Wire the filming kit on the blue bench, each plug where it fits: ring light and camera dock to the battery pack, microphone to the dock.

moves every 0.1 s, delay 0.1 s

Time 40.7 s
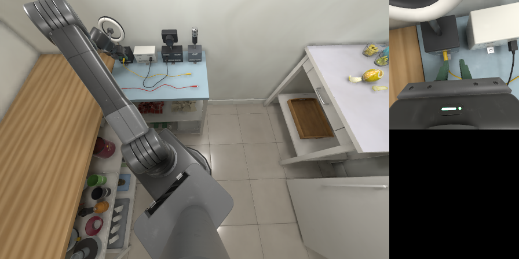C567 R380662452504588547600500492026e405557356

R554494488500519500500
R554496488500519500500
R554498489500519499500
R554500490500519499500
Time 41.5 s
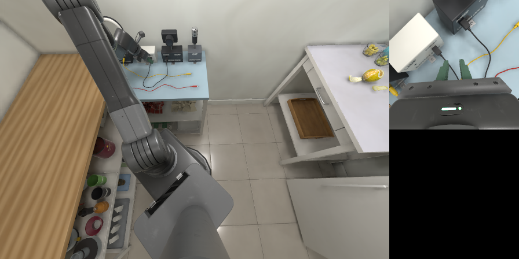C568 R427661443528588538579501439026e423545357

R552503492500519499500
R552504492499519499500
R552504492500518500500
R552504492500518500500
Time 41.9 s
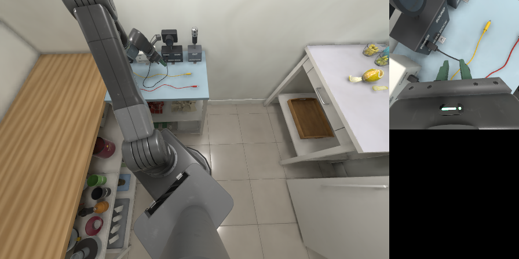C568 R450663439538588527558500419026e432545360

R552504492500519500500
R552504493500519499500
R550504492500519499500
R545503492500517500500
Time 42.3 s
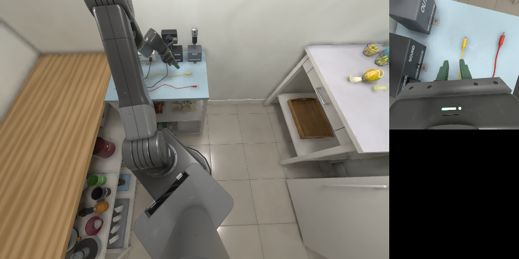C568 R473666436544588515533500406026e442547364

R538502494500514500500
R526501495500509499500
R515501497500505499500
R507500498
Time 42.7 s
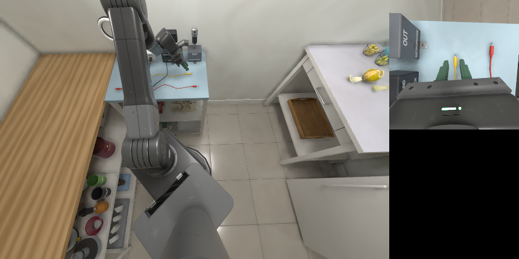C568 R487667434547588507515500401026e451549367

R502499498500501500500
hold
hold
R500499499
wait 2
R500511499501502500500
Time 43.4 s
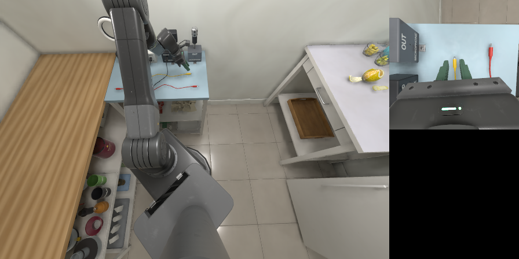C568 R489667434547588506514500401026e452550367

R500522499501504500500
R500525499500503500500
R500521499500502500500
R500515498
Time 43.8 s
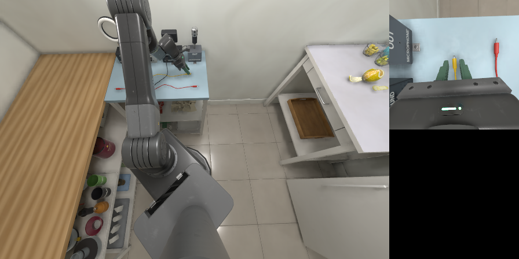C568 R489676434547588504510500400026e452555370

R500508498
R500503498
hold
R500499499
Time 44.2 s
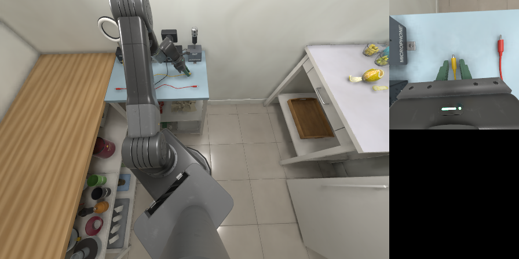C568 R489680434547588504509500400026e452558372

R500499499500500500474
hold
hold
hold
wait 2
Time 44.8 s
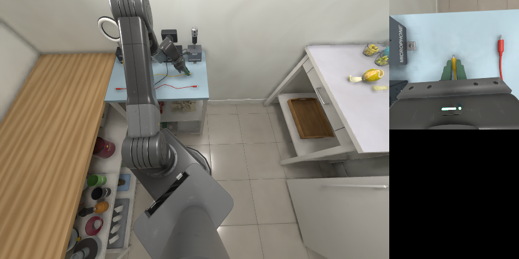C568 R489680434547588504509500400010e452559372

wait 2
R495485500500494500500
R489471502500488500500
R478467503501484500500
R469471503500482500500
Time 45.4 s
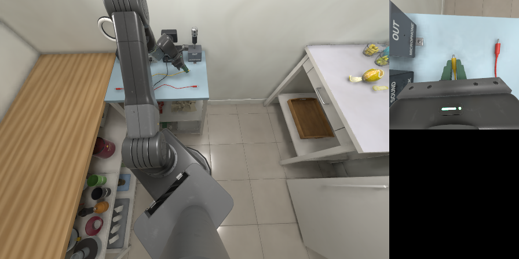C568 R485672435546588510521500402010e450553369

R464475504500481500500
R463478505500481500500
R461482505500481500500
R460487504500481500500
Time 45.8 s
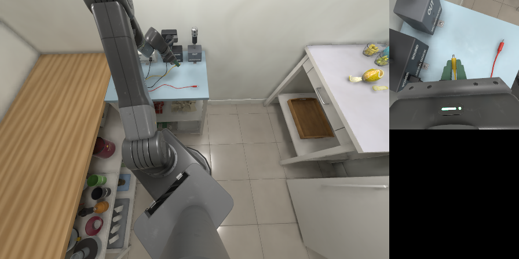C568 R469661437542588523548500412010e444544362

R458492503500481501500
R457495504500481501500
R456498504500481500500
R455500503500481500500
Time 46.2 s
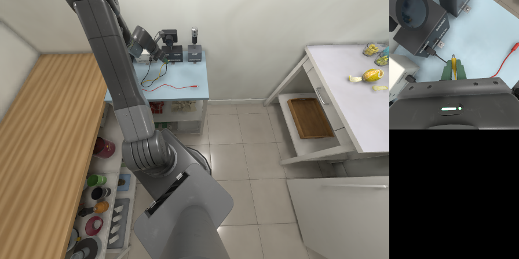C568 R451659440533588533571500430010e436540358

R454502503500481501500
R455503503500481501500
R455505504500481500500
R455506504500481500500
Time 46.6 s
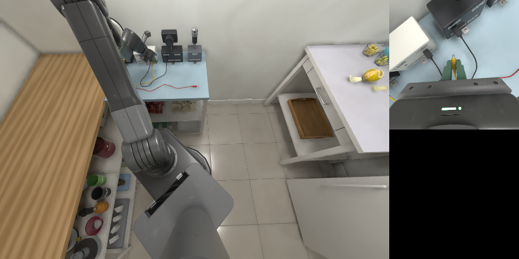C568 R431660442522588541588500453010e429541356

R456508504500481501500
R457511505501481501500
R458514506501481500500
R461514508500482500500
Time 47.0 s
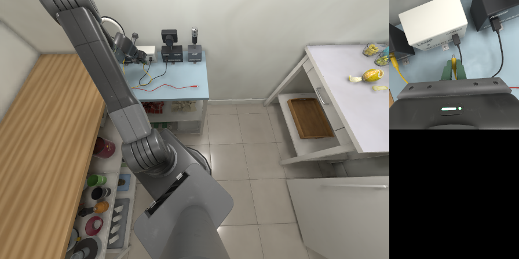C568 R411665444509588546598500481010e421545356

R471511512500485501500
R482507517500489501500
R491504516500494500500
R497502512500497500500
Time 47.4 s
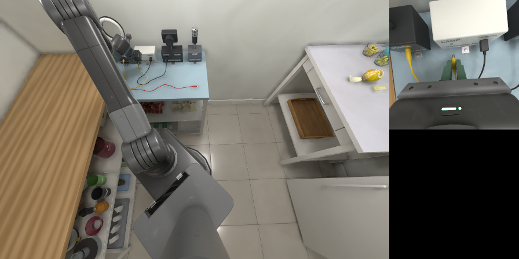C568 R400670451499588547600500501010e416553359

R500499506
hold
hold
hold
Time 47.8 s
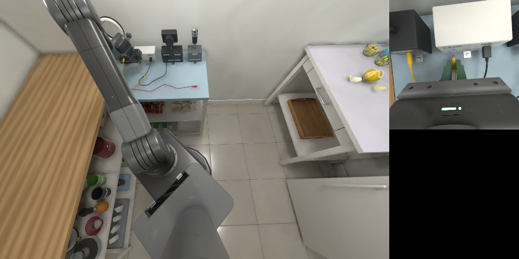C568 R400670453499588547600500503010e416555361

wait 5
R500499500
R501499502
R501498504499500500500
R501498505
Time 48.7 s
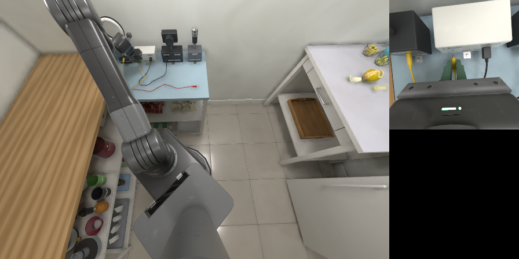C568 R400670454499588547600500503010e416555361

R500498504499500500500
R500498504
R500499504
R500499504
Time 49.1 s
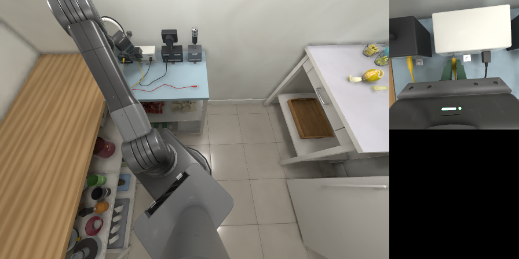C568 R400670457498589545600500503010e417557362

R500499505
R500499506
R500499508
R500499509
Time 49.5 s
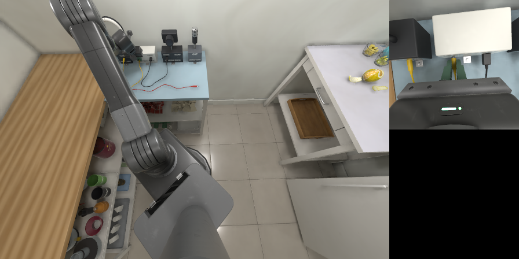C567 R400670458499590544600500503010e416558364

R500499510
hold
hold
R500498502
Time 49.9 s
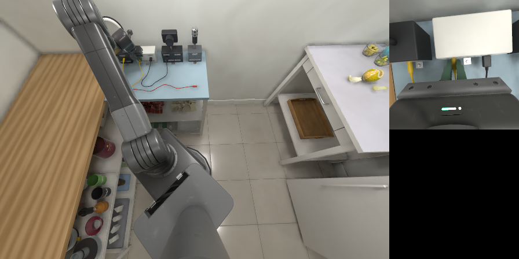C567 R400670460499590544600500503010e417559364

R500498498
hold
R501498498
hold
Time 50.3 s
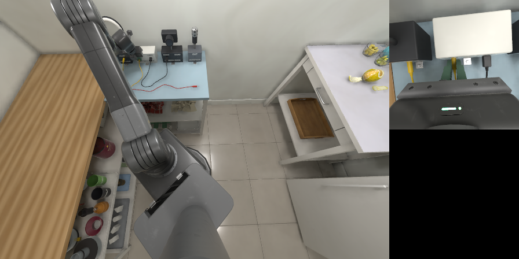C568 R400670459498589545600500503010e417559363

hold
R501498499500500500516
hold
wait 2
R500498499
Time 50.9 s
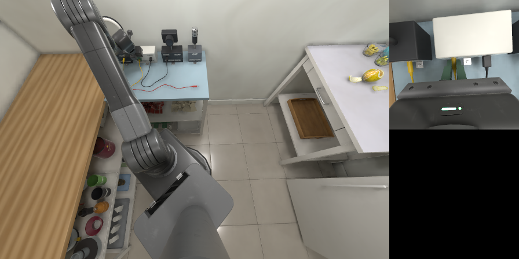C568 R400670459498589545600501503010e417558363

hold
hold
hold
hold
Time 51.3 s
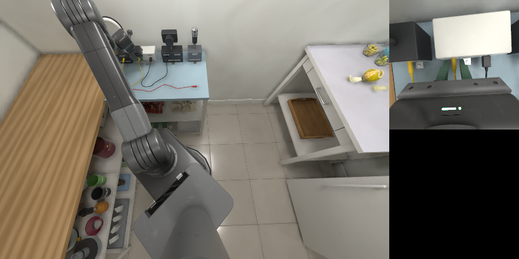C568 R400670459498589545600501503026e417558363

R500500499
hold
R502492495
R506479486501502499500
R516477480501507499500
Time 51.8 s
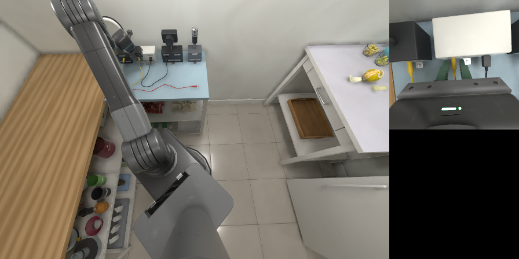C568 R400669458498589545600501503026e417557363

R529486478500513500500
R539496480500517500500
R542500480500519500500
R542501480500519500500
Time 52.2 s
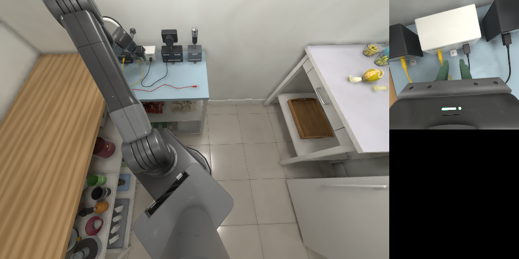C568 R412663450507589545599500486026e421547358

R541501480500518500500
R542501479500518499500
R541501479500519499500
R541501479500519500500
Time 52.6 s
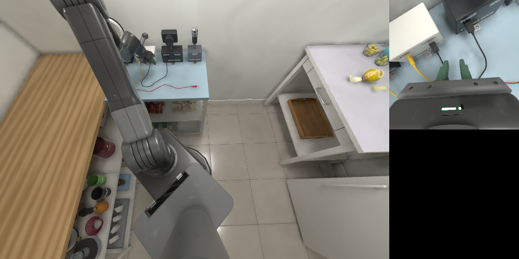C568 R430663441519589542591500459026e428543357

R541501479500518500500
R541501479501518499500
R541502479500519499500
R541501479500519500500
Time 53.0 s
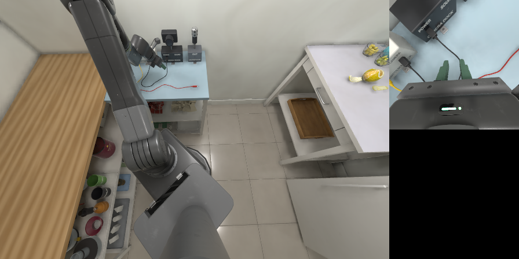C568 R448664433530589535576500435026e435540357

R541501479500518500500
R541501478500518499500
R540501478500518499500
R540501478500518500500
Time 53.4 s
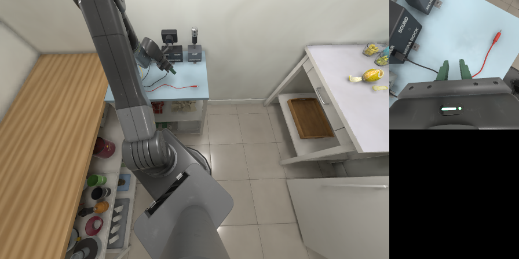C568 R466665424539589525554500416026e442538357

R540501478500519500500
R540501478500519499500
R539501478500518499500
R536501480501516500500
